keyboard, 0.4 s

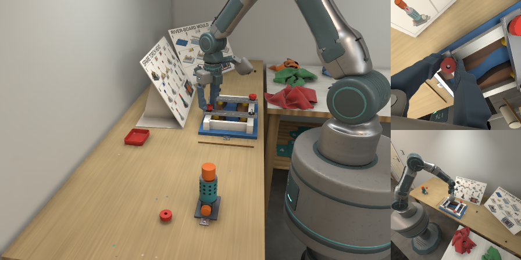R 63 519 1155, 0 100 0, 85 0 53, 30. Base. Camera 598, 0 48 88, 100 0 0

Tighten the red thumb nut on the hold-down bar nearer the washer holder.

> d2 r1 s7 e25 x30
